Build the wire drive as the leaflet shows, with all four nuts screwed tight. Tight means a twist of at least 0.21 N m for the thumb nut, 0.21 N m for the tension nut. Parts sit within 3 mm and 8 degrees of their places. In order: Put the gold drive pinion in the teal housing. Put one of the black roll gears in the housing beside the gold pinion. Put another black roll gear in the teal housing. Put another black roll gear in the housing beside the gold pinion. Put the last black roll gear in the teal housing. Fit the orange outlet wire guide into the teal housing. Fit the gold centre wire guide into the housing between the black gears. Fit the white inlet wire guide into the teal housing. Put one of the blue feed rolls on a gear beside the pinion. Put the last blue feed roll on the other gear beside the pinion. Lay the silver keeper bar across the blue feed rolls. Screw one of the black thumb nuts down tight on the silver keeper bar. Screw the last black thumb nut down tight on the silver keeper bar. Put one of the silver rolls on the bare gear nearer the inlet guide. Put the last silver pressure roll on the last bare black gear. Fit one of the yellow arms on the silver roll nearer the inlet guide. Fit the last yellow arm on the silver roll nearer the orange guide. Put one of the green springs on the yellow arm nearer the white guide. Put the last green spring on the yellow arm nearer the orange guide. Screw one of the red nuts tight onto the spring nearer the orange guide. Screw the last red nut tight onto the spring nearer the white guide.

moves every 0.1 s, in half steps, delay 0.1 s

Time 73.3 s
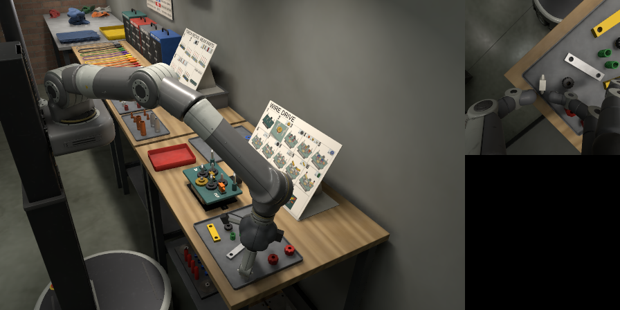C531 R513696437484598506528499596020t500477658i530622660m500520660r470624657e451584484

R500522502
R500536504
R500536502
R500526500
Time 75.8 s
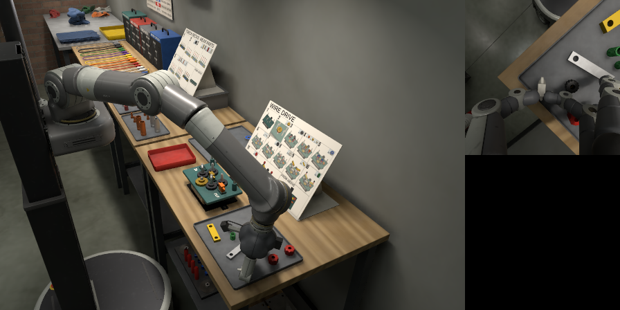C531 R513703438484598506528499596006t500483659i530608670m500512661r470608669e452589483

R485458547500508500500i500496503r500492505
R475450575500514500500i500496503r500493503
R468450596500520502500
R465450610500522502500i500502498r500497501
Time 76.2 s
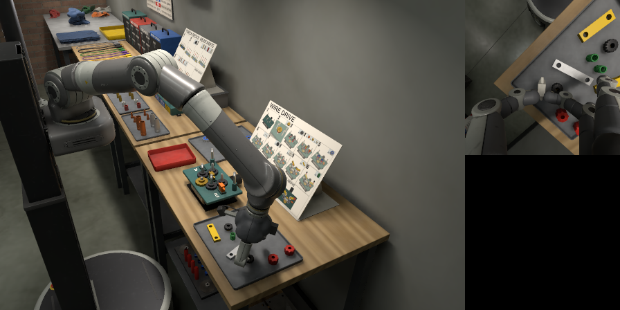C531 R509694451485599507536499593006t500483659i530605672m500512661r470597675e450567491

R463450614502522502500e480404563
R462450614502522500500
R463450612502522502500r500498501
R461450612502522502500
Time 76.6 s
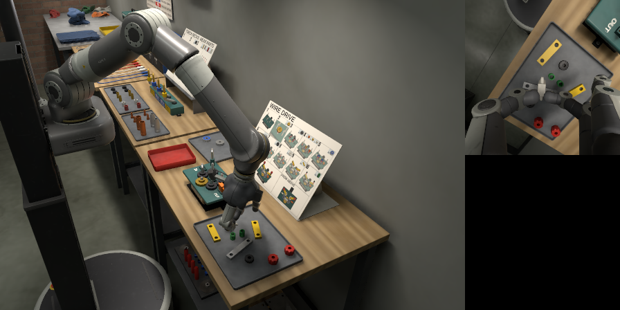C531 R501683475487599509551499586006t500483659i530602674m500512661r470596676e444547504

R462454614502522502500
R462462618502522502500
R460472620502522502500
R460486620500524502500
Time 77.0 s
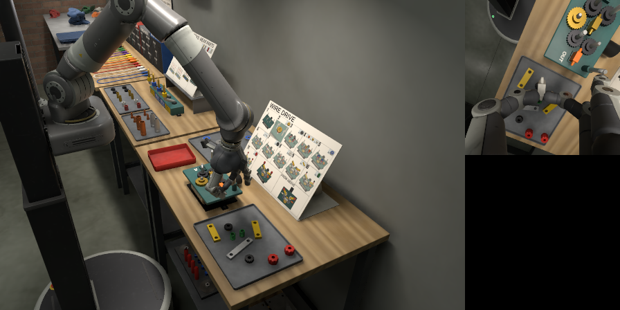C531 R493674501488599512565499576006t500483659i530601674m500512661r470594676e435533518

R460496622500524502500
R460500622502524502500
R460500622502524500500
R460500622502522500500
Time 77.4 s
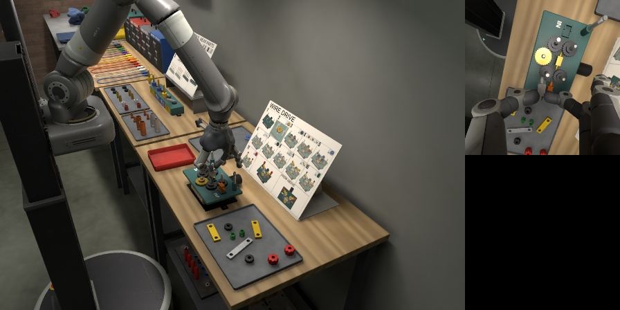C531 R485673525489599513577500564006t500483659i530601674m500512661r470594676e431528527

R460506620502522500500
R465528606502520500500
R472548584502516500500
R485558545
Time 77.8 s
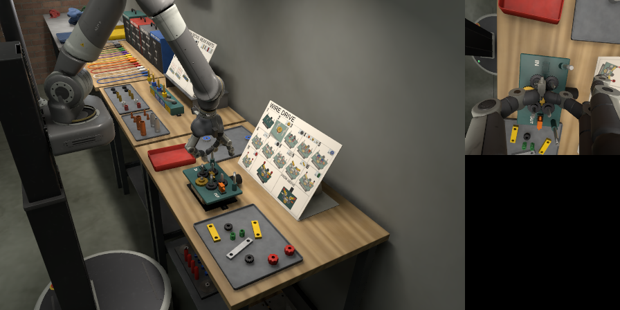C531 R476677553492599515587499549006t500483659i530601674m500512661r470594676e429526540

R495552514500502500500
R500530500
hold
hold
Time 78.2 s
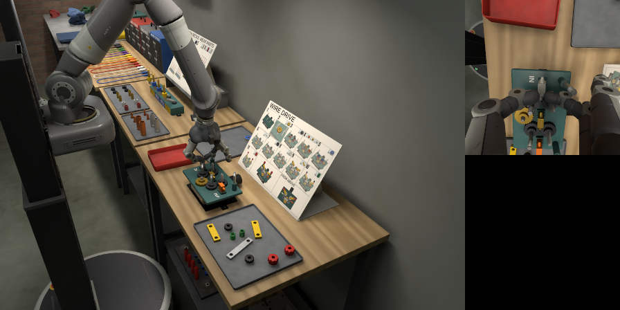C531 R475686556492599515588499547006t500483659i530601674m500512661r470594676e434530541

hold
R502506500500500504500
R504510500497498508500
R504514500
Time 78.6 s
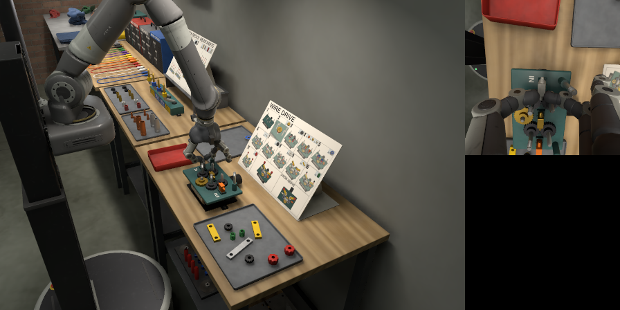C531 R475687556491598515588501547006t500483659i530601674m500512661r470594676e436532542

R502514500
R500512498
R500510500
hold
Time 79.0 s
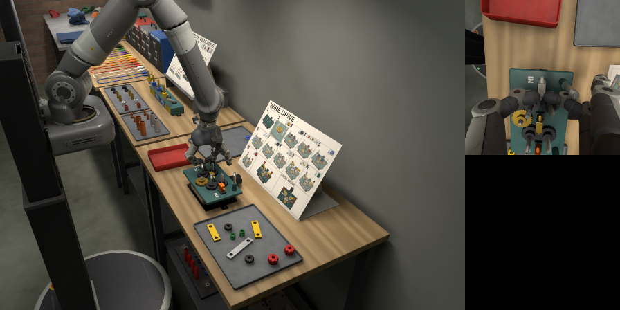C531 R475690556489598514588503548006t500483659i530601674m500512660r470594676e438534542

hold
hold
Rt500505497i500503498m500493496
R500498500t500500501i500501500m500499500
Rt500498500m500501500
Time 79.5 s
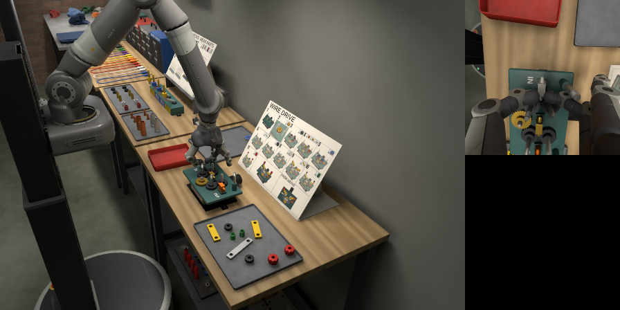C531 R475690556489598514588503548006t500483659i530601675m500512661r470594676e438533542

R500494500t500497500m500503500
R500476500t500495500m500505500
R500454502t500490500i500511493m500512500r500514493
R499426510t500486500i500516489m500516500r500520489
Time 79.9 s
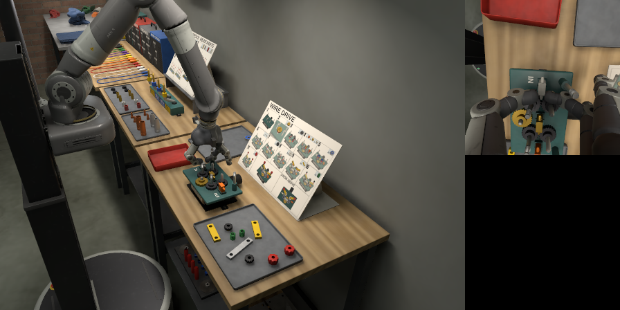C531 R475686557489598514588503548013t500479659i530602674m500516661r470595676e434530542

R498412526498496500500t500489499i500513491r500523485
R496442566496490498500
R493486606494486498500i500506495r500511491
R496522622494484498500t500499500i500506495r500507495
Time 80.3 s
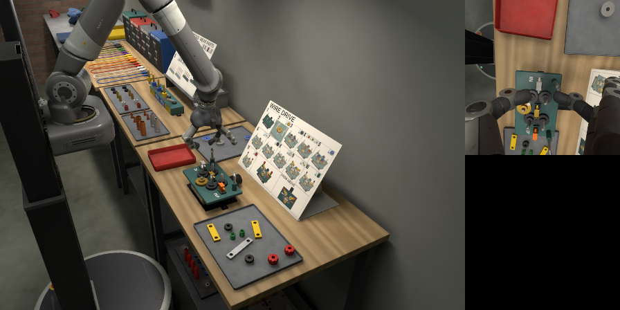C531 R474672566491599512586502552039t500468658i530616664m500530661r470618662e425524549

R496538622494484496500
R492544618496484494500i500505496r500502498
R492544618497482492500i500504496
R494544618496484494500e504540586
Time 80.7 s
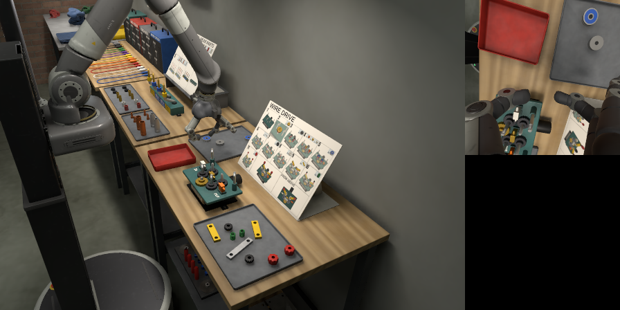C531 R473680593492599507578502562040t500467658i530622660m500530661r470624658e428531566

R494544618496484494500i500504497
R494544618499484492500i500503497
R494544616499484492500i500503497
R495542612499484492500
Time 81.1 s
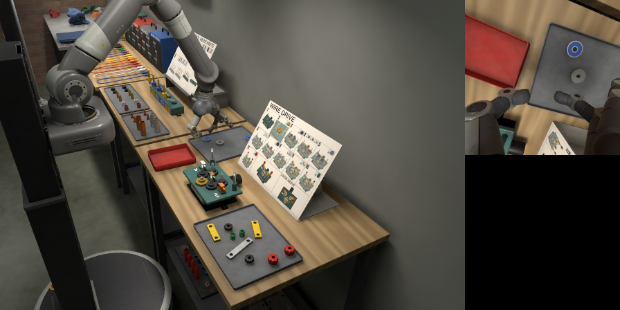C531 R472690619496600503570500571040t500467658i530623658m500530661r470624657e428542585

R493542606499484492500
R495540580498488494500
R499534550500494496500
R501520520
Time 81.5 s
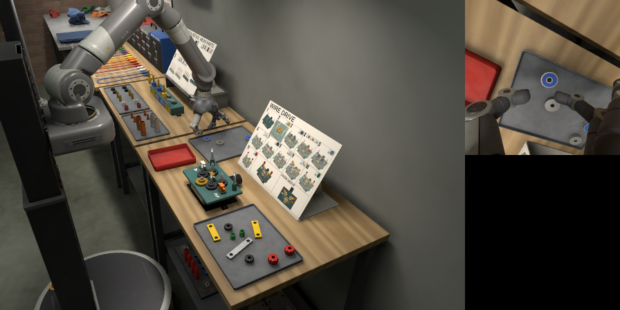C531 R471699639500600500563500578040t500467658i530624657m500530661r470624657e426553598

R500506504502498498500
hold
hold
R504518500
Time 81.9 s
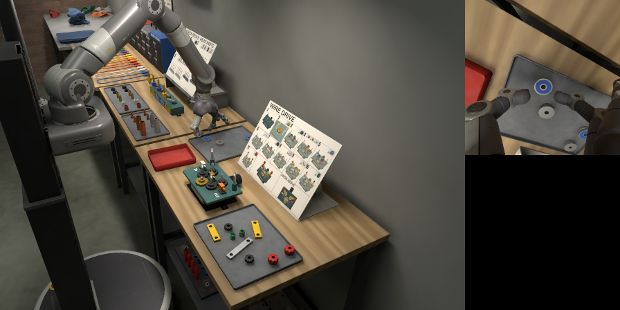C531 R471701641501600501562498579040t500467658i530624657m500530661r470624657e426554598

R506534500
R504538500
R502528502
R498516500
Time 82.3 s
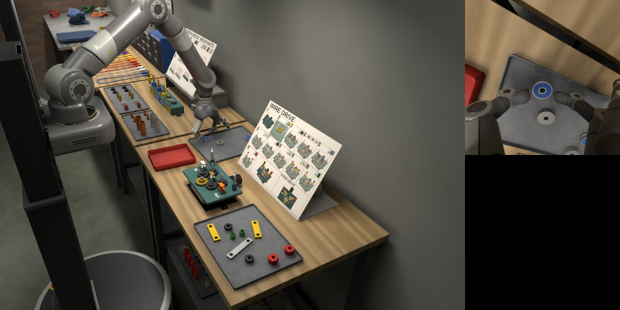C531 R472708641501600501562499578040t500467658i530624657m500530661r470624657e429559600

hold
hold
hold
Rt500505500m500495500
Rt500506500
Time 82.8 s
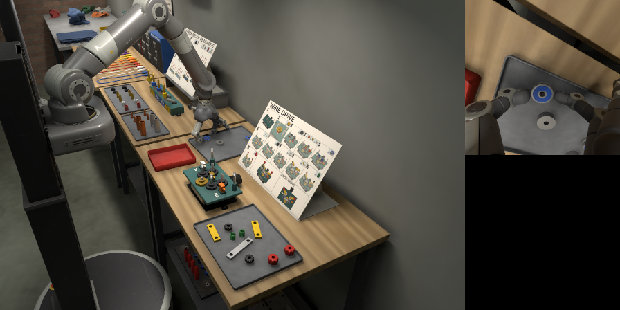C531 R472709641501600501562498578039t500468658i530624657m500530661r470624657e429559600

Rm500494500
Rt500504500m500494500
Rt500500499m500496498r500500501
Rt500504497i500495504m500491495r500496504
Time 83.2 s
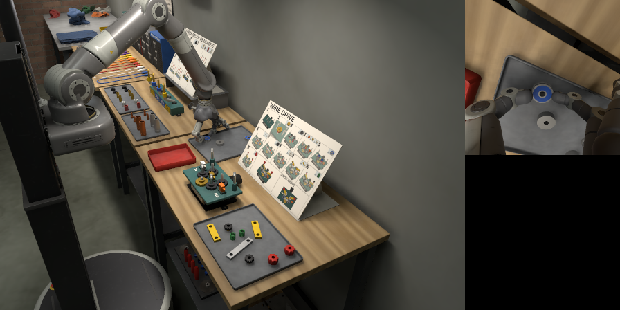C531 R472709641501600501562498579032t500471659i530624657m500526661r470625657e429559600

Rt500507495i500493506m500485492r500493506
Rt500509495i500492506m500484492r500493506
Rt500510496i500492506r500492506
R500498500i500492506m500483493r500492506
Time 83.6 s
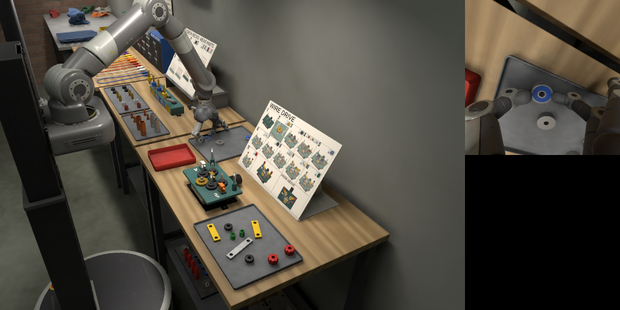C531 R472709641501600501562498579032t500470658i530616664m500525660r470617663e429559600

R500496500i500492505r500492506
R500494500i500492505m500483492r500492505
R500488496t500511495i500492505r500492505
R501474478500494500500i500492505r500492505
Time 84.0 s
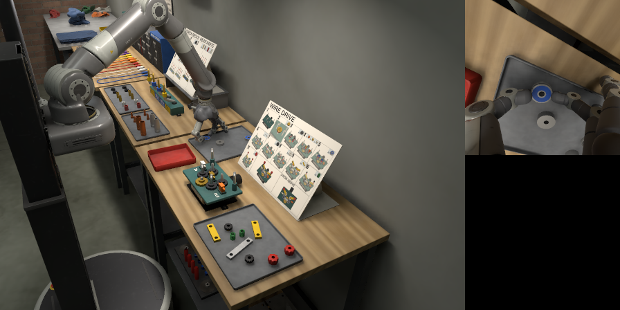C531 R472708641501600501562498579031t500470658i530606670m500525661r470607670e429558600

R501460452500486500500i500492505r500492505
R503452418500474500500i500492504r500493503
R503450390500466500500
R504450376500462502500
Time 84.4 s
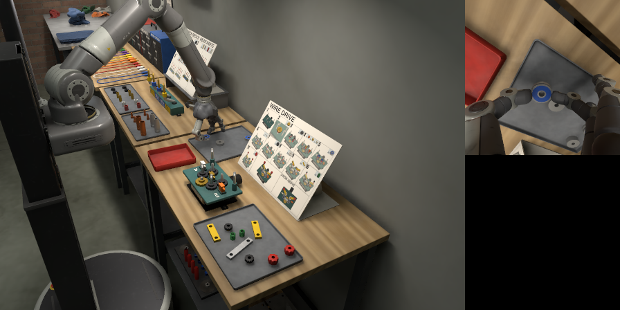C531 R472698624501600502547498588031t500470658i530597675m500525661r470598675e430546587

R502452374500462502500i500498501r500497502
R504452374498462502500
R504452376498462502500
R504452376498462502500
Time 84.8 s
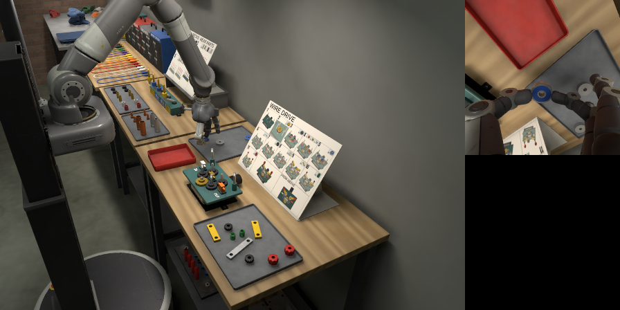C531 R473687597501600502518498598031t500470658i530595676m500525661r470596676e431533566

R502454374498462500500
R502454374500462500500
R502458374500462502500
R504474372498460502500
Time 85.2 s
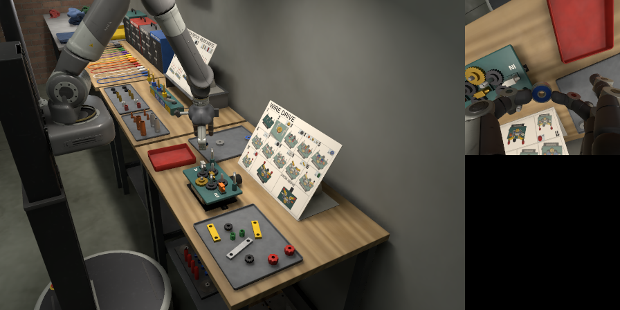C531 R473677569500600502489498599031t500470658i530595676m500525661r470595677e426524544

R504494376498462502500
R504510402498470502500
R502516434498480500500
R500510468
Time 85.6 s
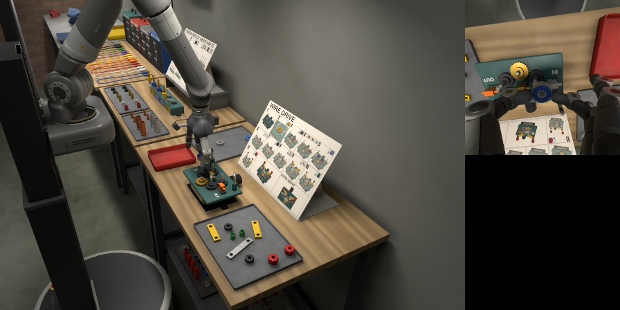C531 R474678547500600502465498594031t500470658i530595676m500525661r470595677e426524531

R501502492500498500500
hold
hold
R500504500
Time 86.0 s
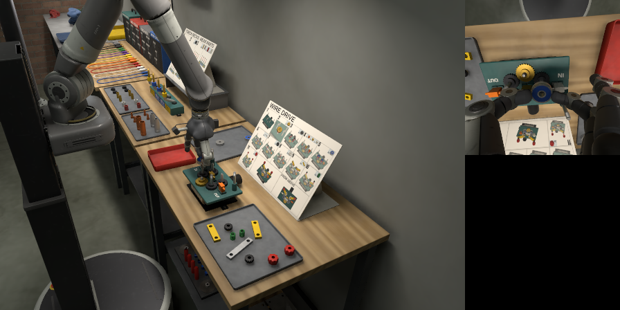C531 R474679546499600502464498593031t500470658i530595676m500525661r470595677e427524530

R498510502
R498512502
R500514500
R500524500
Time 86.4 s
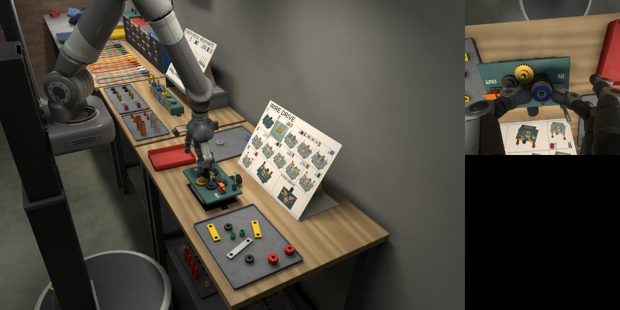C531 R474681546499600502465498594031t500470658i530595676m500525661r470595677e429526531

R500536500
R500540500
R500534500
R500518500
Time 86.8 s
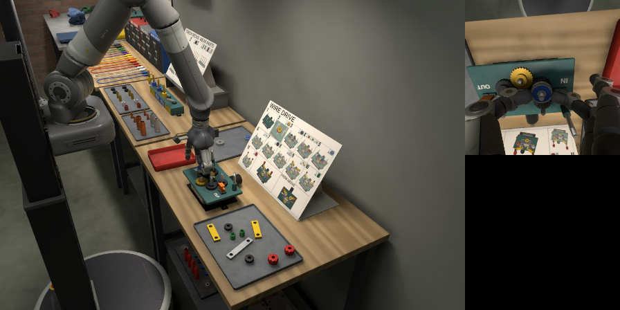C531 R474690546499600502465498593031t500470658i530595676m500525661r470595677e435531532

R500504500
R500500500
hold
Rt500508496m500488494r500500499
Rt500503499m500496498r500500499
R500498500t500499500m500501500r500501500
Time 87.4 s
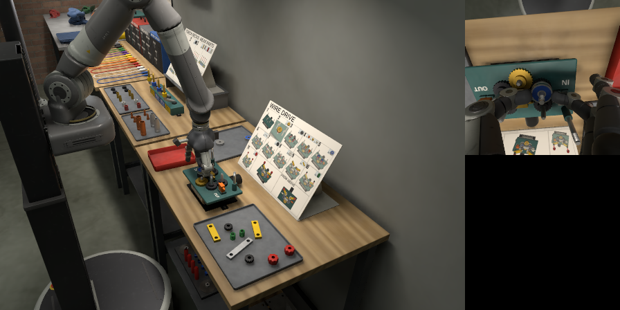C531 R474690546500600502465498594031t500470658i530595676m500525661r470595677e435531532

Rt500498500m500502500r500501500
R500494502t500496500m500504500
R499478508500498500500t500496500i500507497m500506500r500506497e484486507
R503460518500496500500t500498500i500517491r500517490e471476510
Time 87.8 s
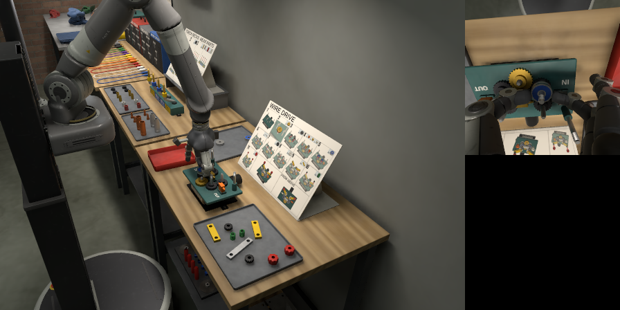C531 R474689547499600502464498593036t500468658i530595676m500528661r470596676e434530532

R507450553500490500500i500522486m500502500r500520487
R514448587500482500500i500519487m500500499r500519487
R521458608500478500500i500513490r500513490
R527470616500476502500i500508493r500509493
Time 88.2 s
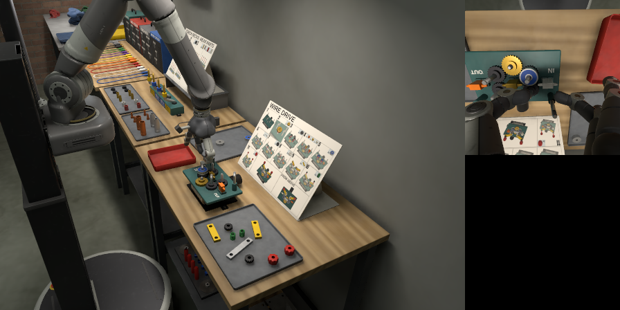C531 R476678561500600502455498589041t500467658i530618662m500530660r470617663e428525539

R532492618500476502500r500505496
R536512617500476500500
R541528615500474500500i500502499r500501499
R547534611500474500500
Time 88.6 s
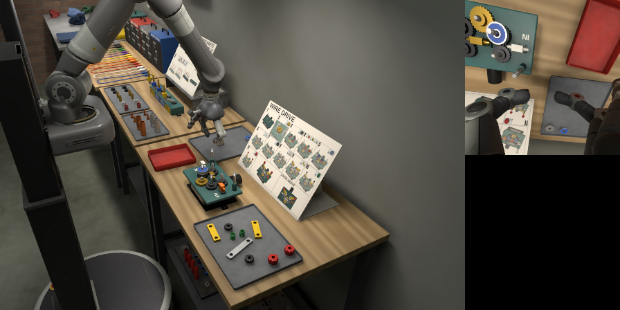C531 R482677583499600501441498581040t500467658i530623658m500530660r470624657e433530547

R553536610500476498500
R555536606502476498500
R559536604502476498500
R566536600502476498500
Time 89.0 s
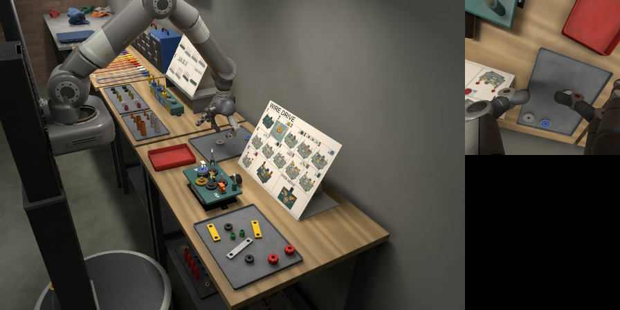C531 R495686610498600500425498566040t500467658i530625657m500530660r470624657e447549563

R568536595502476498500
R570534589500476498500
R567530579500478498500
R564528568502482496500
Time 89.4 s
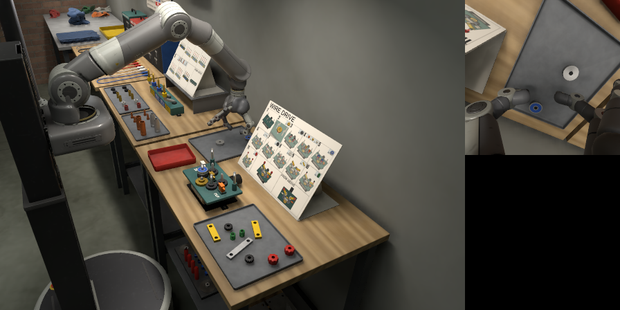C531 R510693631497600500414498552040t500467658i530625657m500530660r470624657e454571575

R556528558502484496500
R545530545502488498500
R532528528502492498500
R517516511
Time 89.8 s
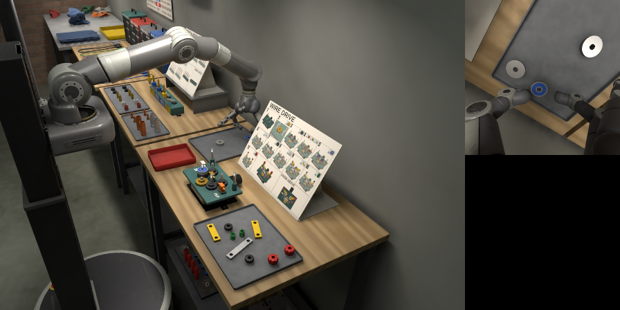C531 R521700643497600500409498542040t500467658i530625657m500530660r470624657e456590583

hold
hold
hold
R500518500
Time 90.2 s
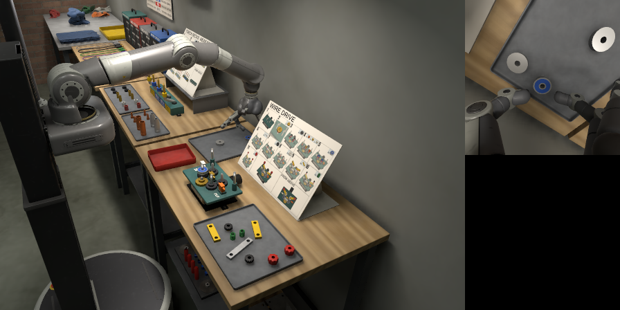C531 R522701644498600501409498541040t500467658i530625657m500530660r470624657e456591583

R500534500
R498538500
R500530500
R500516500
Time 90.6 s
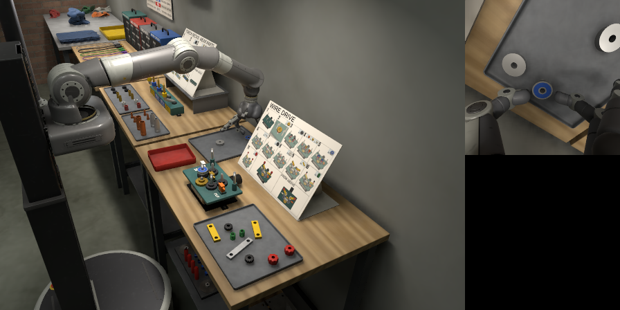C531 R522708644498600501409498541040t500467658i530625657m500530660r470624657e456596584

hold
R500500500
hold
Rt500505500m500496500
Rt500506500m500490500
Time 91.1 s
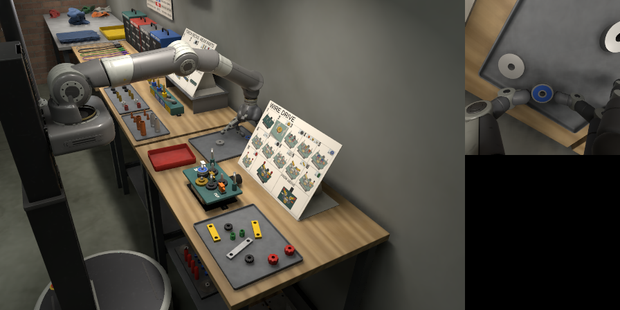C531 R522709644499600501409498541040t500467658i530625657m500530660r470624657e456597584

Rm500495500
Rt500504500m500495500
Rt500500499m500497499
Rt500504497i500497503m500491496r500495504
Rt500507496i500493506m500485493r500493506
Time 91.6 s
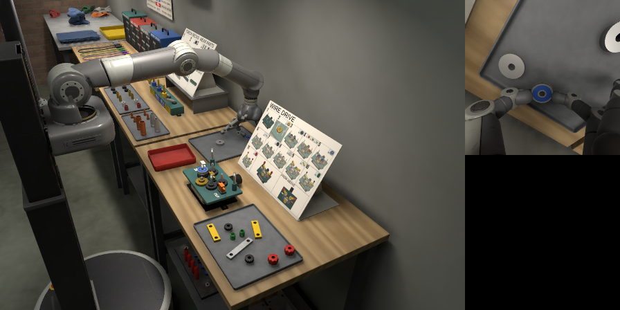C531 R522709644499600501409498541031t500471659i530625657m500525661r470624657e456597584

Rt500509495i500493506m500484492r500492506
Rt500510495i500492506m500483492r500492506
R500498500i500492506r500492506
R500496500i500492506r500492505
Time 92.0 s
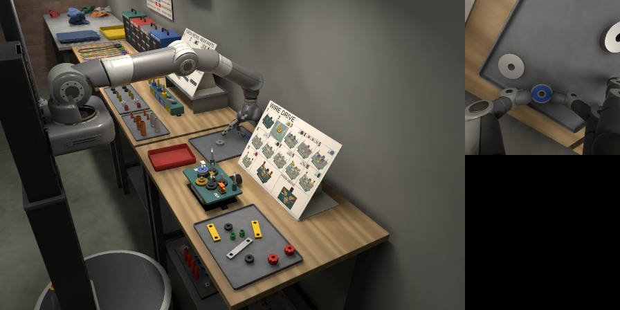C531 R522709644499600501409498541031t500471658i530616664m500525660r470615665e456597584

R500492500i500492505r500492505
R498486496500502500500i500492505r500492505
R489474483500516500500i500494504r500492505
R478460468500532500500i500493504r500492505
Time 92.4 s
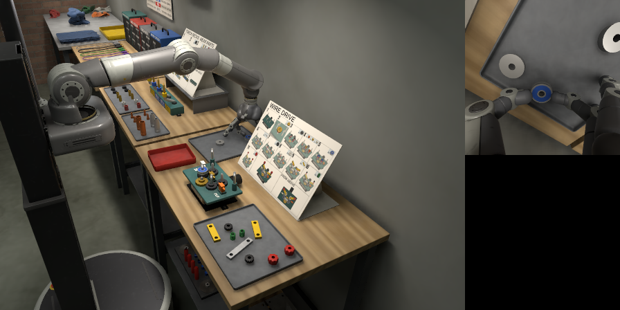C531 R521707643499600501410498543031t500470658i530606671m500524660r470605671e456592583

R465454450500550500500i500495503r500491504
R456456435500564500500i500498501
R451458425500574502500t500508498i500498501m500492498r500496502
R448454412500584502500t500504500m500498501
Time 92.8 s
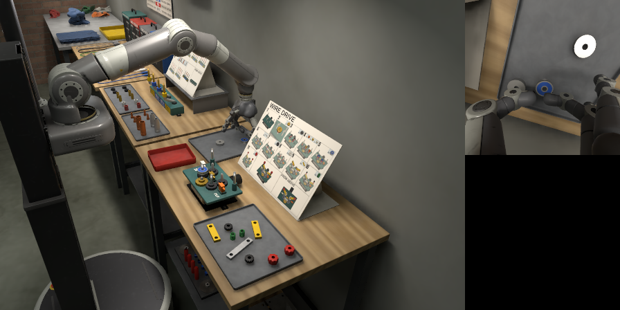C531 R513698631500600502435499576006t500479654i530601674m500509653r470595676e454568574

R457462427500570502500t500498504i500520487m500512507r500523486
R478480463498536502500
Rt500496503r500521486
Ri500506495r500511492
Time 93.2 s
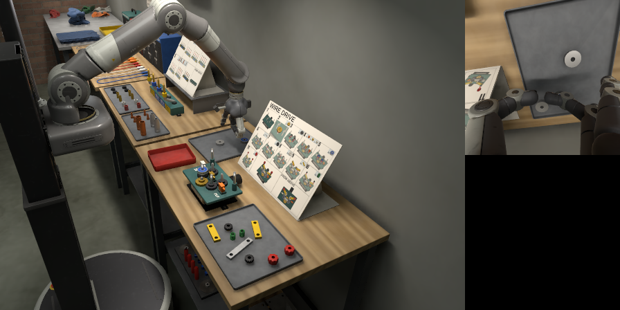C531 R506691619501600502471498596015t500479657i530618663m500518659r470614665e449557571

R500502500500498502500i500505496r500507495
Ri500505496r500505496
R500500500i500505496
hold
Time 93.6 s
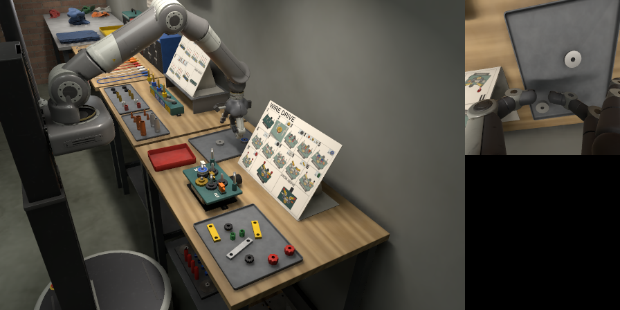C531 R506691619500600502470498595019t500477658i530623659m500520660r470624658e450557570

R504500506500504500500t500495500m500506500
R514498525500518500500t500490500m500511501
R527504548500534500500m500510500
R539526571500550500500m500506500
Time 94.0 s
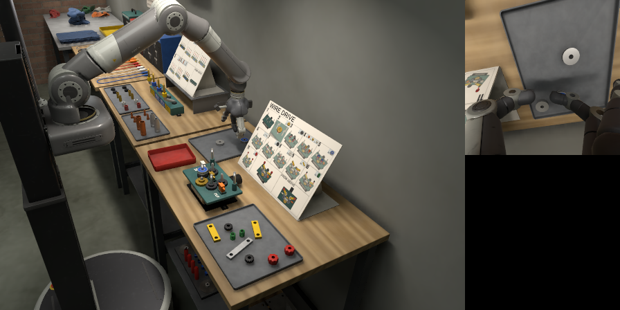C531 R509691623500600502480498598032t500472658i530625657m500527660r470624657e450561575

R541544577500554500500
R532546560500542500500
R520534535500526498500
R509518515500512498500
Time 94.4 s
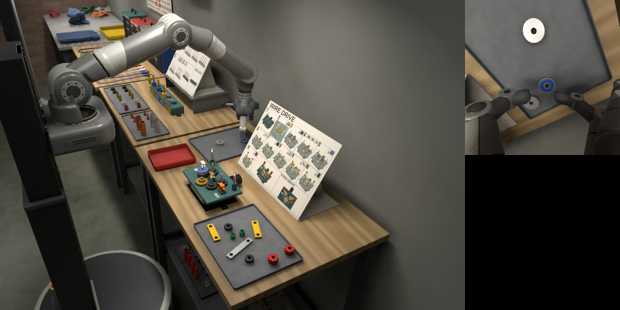C531 R516700637499600501514499599040t500467658i530625657m500531660r470624657e451578585

hold
hold
hold
hold
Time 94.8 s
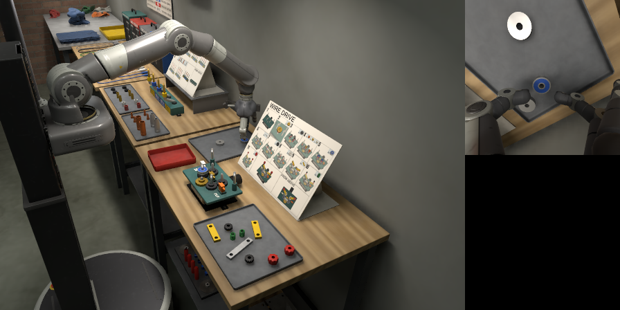C531 R517701638500600501517499599040t500467658i530625657m500531660r470624657e451579586

R500518498
R498534498
R498538498
R500528500502500498500
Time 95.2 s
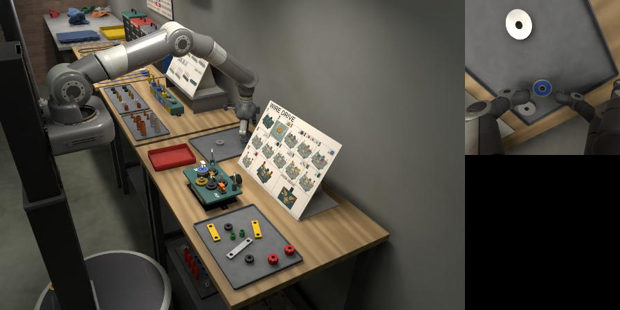C531 R517706638500600501517499599040t500467658i530625657m500531660r470624657e452583586

R500516500
hold
hold
hold
Rt500507500m500492500
